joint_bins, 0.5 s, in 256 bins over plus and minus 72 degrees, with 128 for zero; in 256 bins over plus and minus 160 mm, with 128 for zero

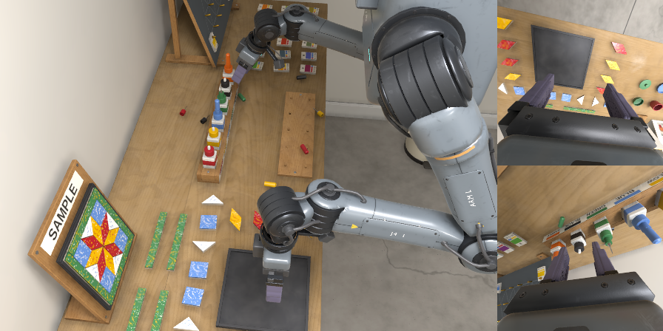R joints -16 4 29 108 -39 -67 34, 381 -426 150, 38 -12 -92, 32 95 1, 45. L joints -36 7 -1 136 28 -101 -23, 220 290 209, 0 0 -100, 0 100 0, 94. Torso joints 695. Base. Camera 218 822 1119, 7 -67 -74, -99 -11 0

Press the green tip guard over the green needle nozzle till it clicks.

157 132 147 81 139 102 147 122 128 128 128 128 128 128 128 255 128 128 128 128
